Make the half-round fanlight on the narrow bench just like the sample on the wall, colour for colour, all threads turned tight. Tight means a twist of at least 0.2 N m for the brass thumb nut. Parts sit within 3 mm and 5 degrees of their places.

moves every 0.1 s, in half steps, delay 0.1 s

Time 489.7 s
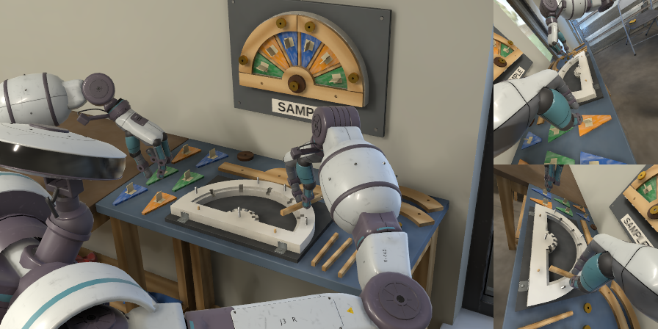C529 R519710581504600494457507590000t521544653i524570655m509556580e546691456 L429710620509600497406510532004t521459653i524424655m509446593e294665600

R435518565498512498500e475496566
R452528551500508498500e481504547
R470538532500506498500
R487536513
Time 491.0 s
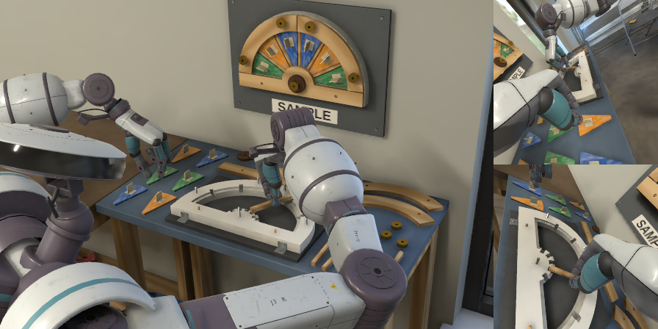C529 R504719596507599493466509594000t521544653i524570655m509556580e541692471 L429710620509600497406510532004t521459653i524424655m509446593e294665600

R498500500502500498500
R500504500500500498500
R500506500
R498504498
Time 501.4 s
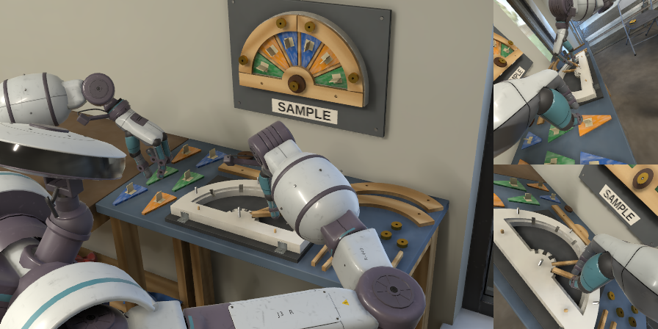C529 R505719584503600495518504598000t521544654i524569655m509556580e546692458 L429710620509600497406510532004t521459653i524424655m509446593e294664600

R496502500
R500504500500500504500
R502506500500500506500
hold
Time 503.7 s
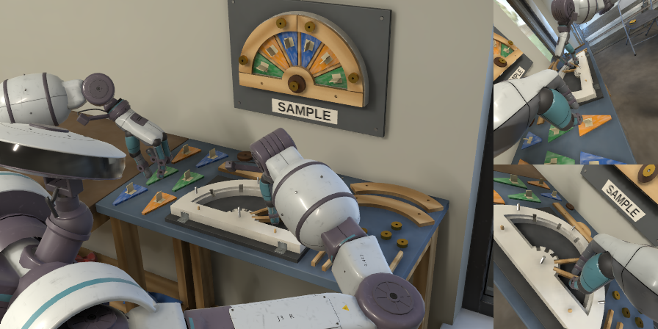C529 R505723584501600495518505598001t521542654i524571655m509556580e545695457 L429710620509600497406510532004t521459653i524424655m509446593e294664600

Rt500495500i499506500m500500502
Rt500497500m500501505
Rt501500500m500499508
R500496500i500501500m500500505
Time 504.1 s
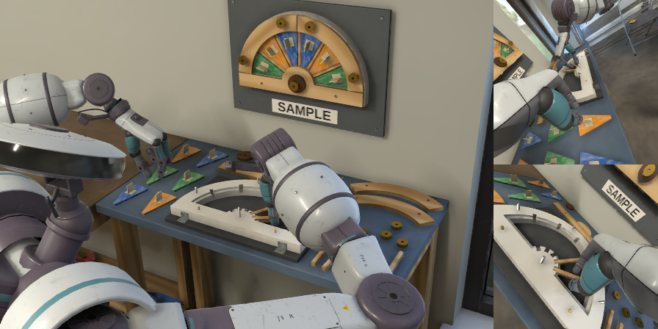C529 R505723584501600495518505598008t521538654i523577655m509556584e545695457 L429710620509600497406510532004t521459653i524424655m509446593e294664600

R502480498502498500500
R508460495502494500500m500500503
R530446476502482500500m500500503e514474467
R553444458502470500500e520476441
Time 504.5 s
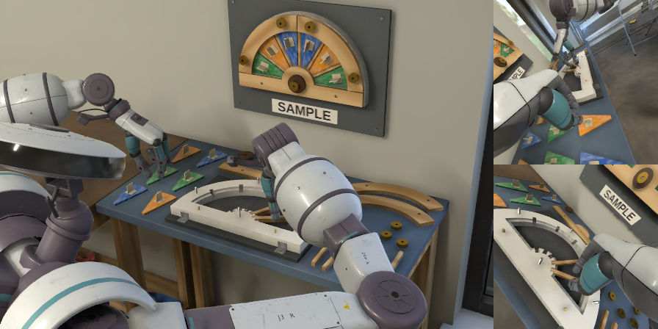C529 R506718583501600496515504599007t522539654i524577655m509555589e546693457 L429710620509600497406510532004t521459653i524424655m509446593e294664600

R568450449504464502500m500500502e519484429
R568456449504464502500m500499503
R557468456504470502500
R545482465502476502500
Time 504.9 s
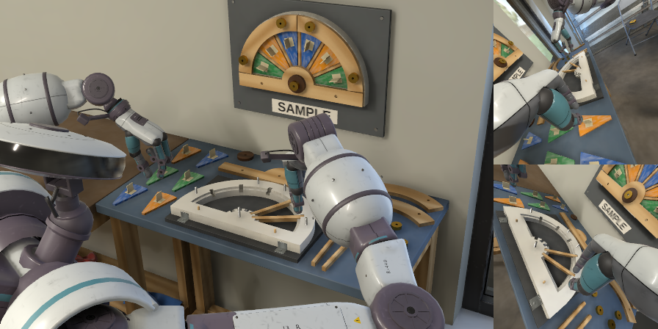C529 R519708573502600499491501600006t522539654i524577655m509555592e549689444 L429709619510599497406510532004t521459653i524424655m509446593e294664600

R525500482502486502500
R511512493500494502500
R502512500
hold
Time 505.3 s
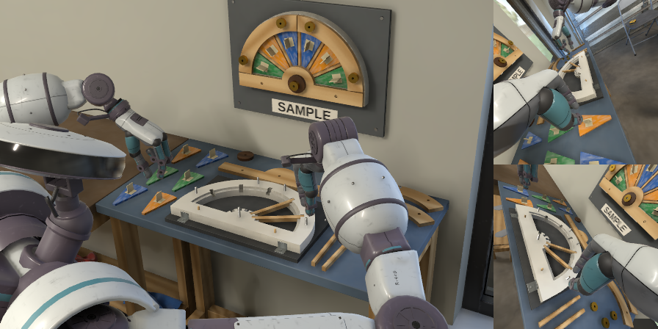C529 R524708570500600500482500598006t522539654i524577655m509555593e550691439 L429710620509600497406510532004t521459653i524424655m509446593e294664600

hold
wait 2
R500502500t500499500i500502500
Rt499488502i501515502m499501513
Rt499469502i503531502m498513538
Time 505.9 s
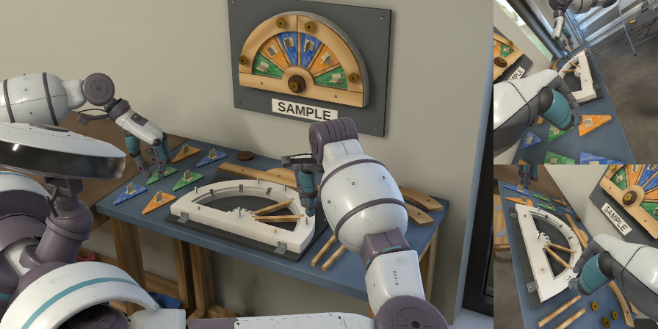C529 R524709570500600500482500598007t522539654i524577655m509555593e550691439 L429710620509600497406510532004t521459653i524424655m509446593e294664600

Rt500458499i506542499m499548555
Rt501464497i507536496m501571543
Rt501476496i507521496m502550519
Rm502527502
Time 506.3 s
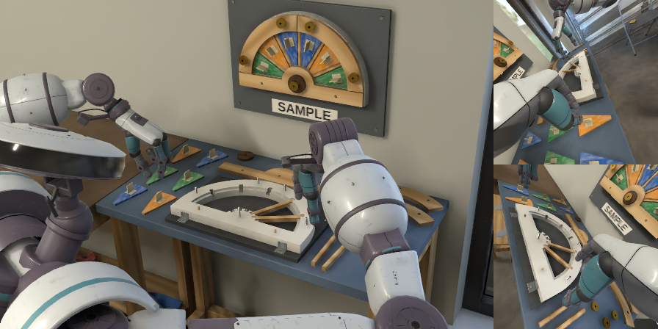C529 R523709570500600500482500598093t521498654i529622656m507600652e550691439 L429710620509600497406510532004t521459653i524424655m509446593e294664600

Rm501512500
hold
hold
R511498493500494500500t500506501i500495501m500499499
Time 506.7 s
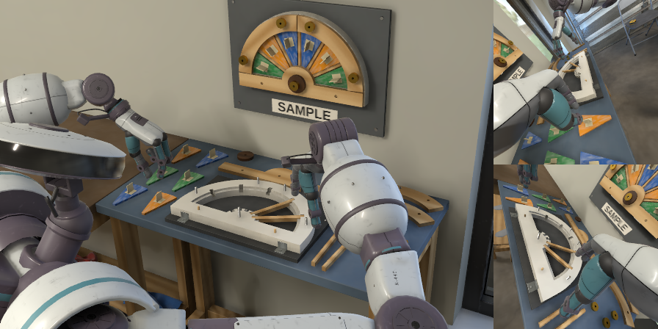C529 R523709570500600500482500598119t522487652i533630654m509629655e550691439 L429710620509600497406510532004t521459653i524424655m509446593e294664600

R521498484500488500500t500510501i500492501m500495499
R532500476500484500500t500512501i500490501m500492500
R534504472500480500500t499511500i500490500m500490500
R543508467500476500500t499510500i500490500m500490500e502506474
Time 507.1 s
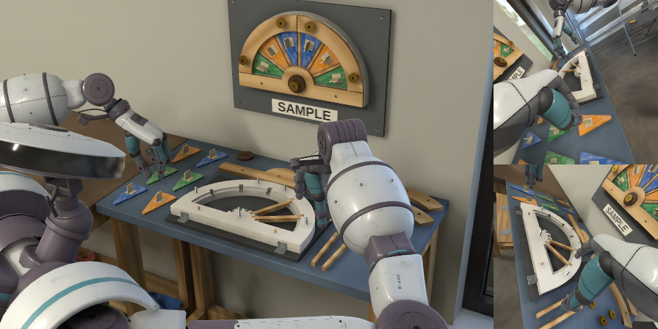C529 R527709567500600500475500597106t522497653i533621655m509625654e550692436 L429710620509600497406510532004t521459653i524424655m509446593e294664600

R551512462500472500500t500510500i500490500m500489500e502506472
R555516458498470500500t500511500i500490500m500489500e502506474
R557518456498468500500t500511500i500490500m500489500
R559520454498468500500t500511500i500490500m500490500
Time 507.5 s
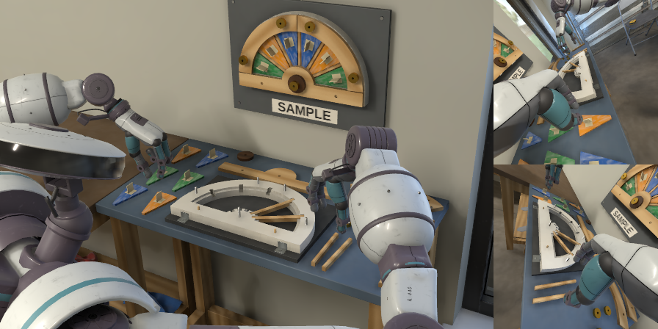C529 R537711560500600500457500590079t521510653i533607655m509611654e550694431 L429710620510600497406510532004t521459653i524424655m509446593e294664600

R561520454498466500500t500510500i500490500m500490500
R559518454498466500500t500509500i500489500m500490500
R557518456498468500500t500508500i500489500m500489500
R555518460498470500500t500508500i500489500m500489500e500496498
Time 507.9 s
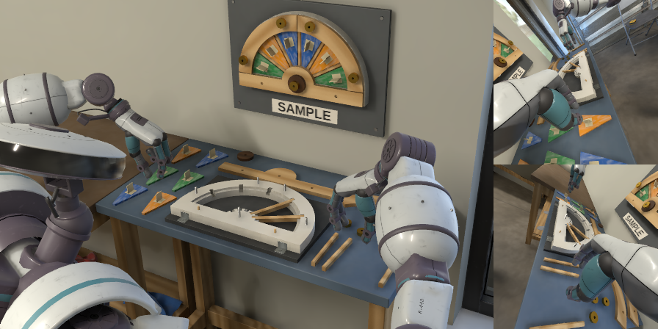C529 R549715550500600500437500577053t521523653i533594655m509598654e550696428 L429710620509600497406510532004t521459653i524424655m509446593e294664600

R551516462498472500500t500509500i500489500m500489500
R547514465498474500500t500509500i500494500m500489500
R540516469498478500500t500509500i500494500m500490500
R534516474498482498500t500503500i500496500m500495500
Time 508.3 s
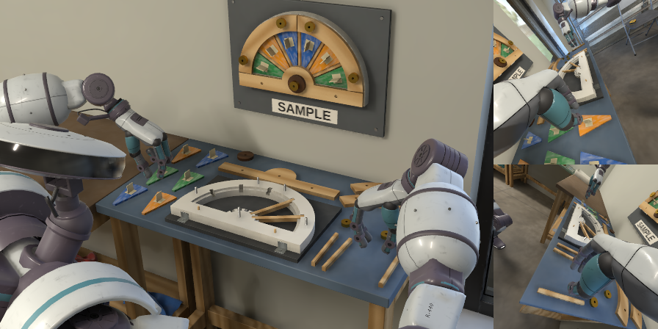C529 R560718542500600500422500563028t521533653i533581655m509583654e550696427 L429710620509600497406510532004t521459653i524424655m509446593e294664600

R528516478498484498500t500503500m500497500
R519514485498488500500t500502499i500497499
R513514491498492500500t500501500i500499500
R506514496t500501500
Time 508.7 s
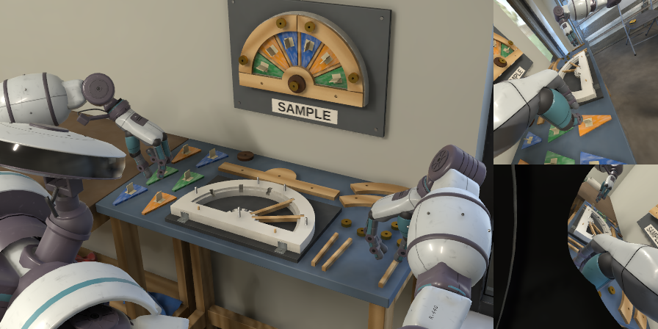C529 R565721537500600500415500553018t521538653i533576655m509577654e550697428 L429710620509600497406510532004t521459653i524424655m509446593e294664600

R502512498i500501500
R500508500
hold
hold
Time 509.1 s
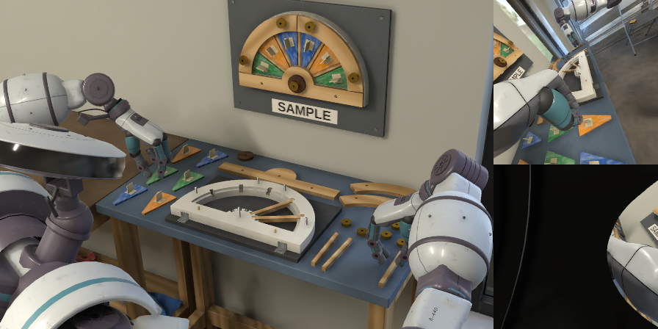C529 R566724537500600499415501552017t521539653i533577655m509577654e550698428 L429710620509600497406510532004t521459653i524424655m509446593e294664600

hold
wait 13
Re505482492
Re507462484
R500498500e509448483
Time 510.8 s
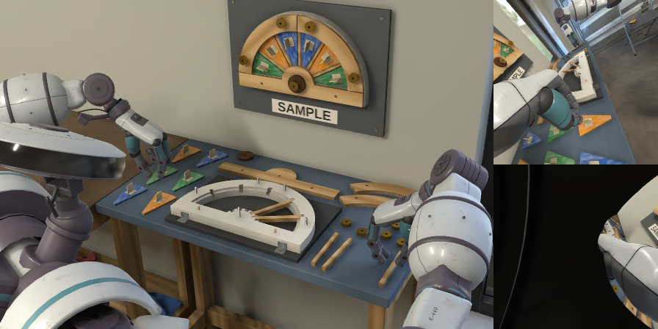C529 R566724537500600499415501552017t522539653i533577654m509577654e550697428 L429710620509600497406510532004t521459653i524424655m509446593e294664600

Re507446482
Re507446486
Re505446486
R500500500e503446488
